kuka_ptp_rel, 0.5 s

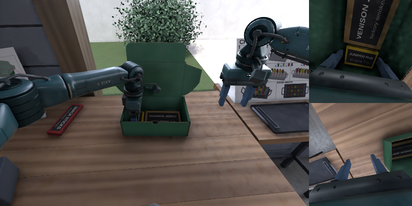R joints 101 48 -90 93 -82 97 -133, 491 -250 163, 0 1 -100, 4 100 1, 60. L joints 87 14 -95 62 -90 83 -43, 567 74 21, 0 0 -100, -100 3 0, 101. Torso joints 370. Base. Camera 116 0 451, 79 0 -61, 0 -100 0

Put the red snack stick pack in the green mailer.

R: PTP_REL {A1 -0.02, A2 -0.03, A3 -0.01, A4 -0.07, A5 0.00, A6 -0.01, A7 -0.05}
L: PTP_REL {A1 5.62, A2 0.66, A3 2.54, A4 1.37, A5 2.99, A6 5.93, A7 0.48}
